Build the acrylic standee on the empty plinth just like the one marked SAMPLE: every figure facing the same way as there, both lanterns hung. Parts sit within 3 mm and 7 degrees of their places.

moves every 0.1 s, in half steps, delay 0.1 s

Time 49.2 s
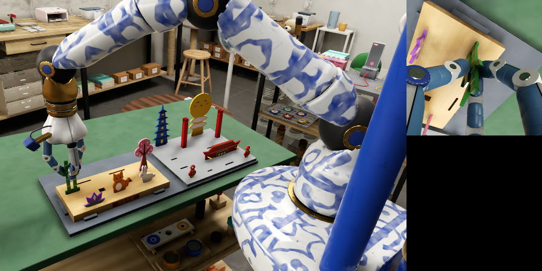C527 R435613413500600500437500578008t500486645i509507645m491507645e506514401

R502494500t500496501i507502501m493502501
R502476500t500494501i507503501m493503501
R500456502m494503501
R502440504
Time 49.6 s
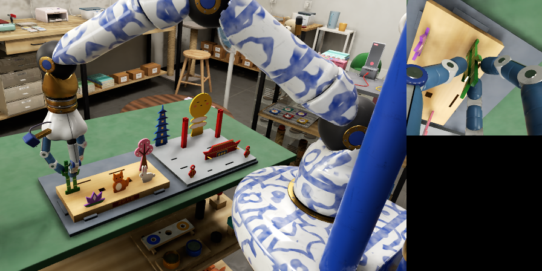C527 R435610413499600500437500578020t500481646i515509646m485509646e507513401

R508434514
R526440540
R542450564m499500500
R551462578
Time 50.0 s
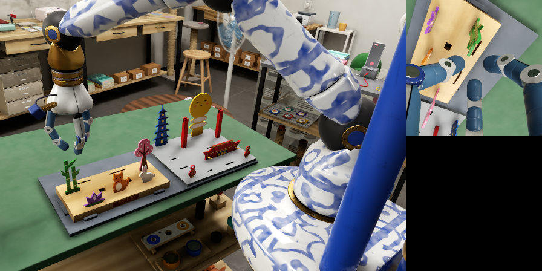C527 R439596420499600500437499578024t500480647i517510647m483510647e512507403

R555472586
R557482588
R557486590
R557488590
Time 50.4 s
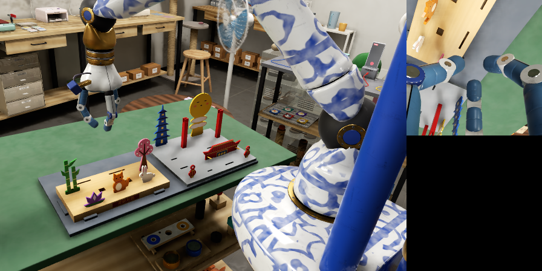C527 R451591438499600500437499578025t500480647i517510647m482510647e521500410

R557492590
R559496588
R559498588
R559498590
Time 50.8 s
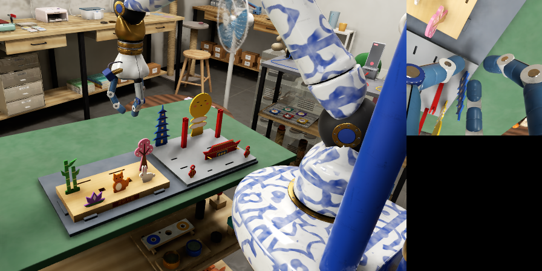C527 R464590458499600500437500578025t500480647i517510647m482510647e527497417

R557500590
R555504588
R551508578
R536514554
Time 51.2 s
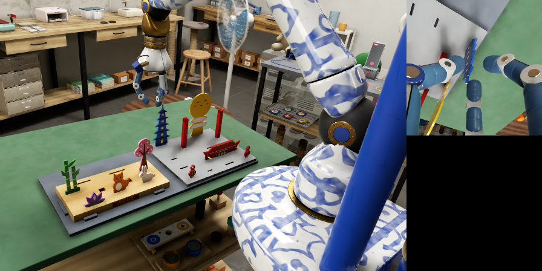C527 R476590477499600500437500578025t500480647i517510647m482510647e532497426

R518516528
R506508510
hold
R502500500
